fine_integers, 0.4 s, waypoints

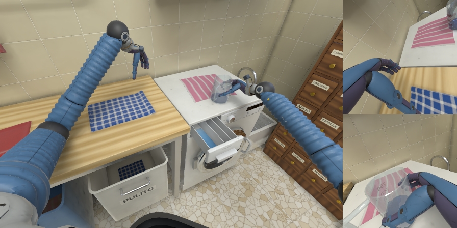R 940 22 74, -1 86 -50, 100 2 0, 96, tips 14 -11 142, 23 99 142, 6 100 142, -11 100 137. L 765 452 206, 0 0 -100, -100 0 0, 116, tips 15 27 139, 23 -111 142, 6 -111 142, -11 -111 137. Camera 91 31 580, 71 26 -66, 34 -94 -1
94013,2189,7386,-15715,-15963,-9023,9594,1381,-1131,14205,2301,9926,14204,604,10000,14216,-1066,10018,13744,76466,45189,20563,22198,-22196,-8,11620,1505,2676,13883,2307,-11092,14216,603,-11079,14211,-1056,-11149,13747

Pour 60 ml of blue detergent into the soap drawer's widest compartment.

94076,2239,7114,-15722,-15960,-9028,8123,1781,2269,14305,2204,7625,14139,631,8691,14138,-1037,9382,13814,76461,45203,20553,22207,-22206,-5,11620,1505,2675,13884,2307,-11092,14216,603,-11079,14211,-1056,-11149,13747
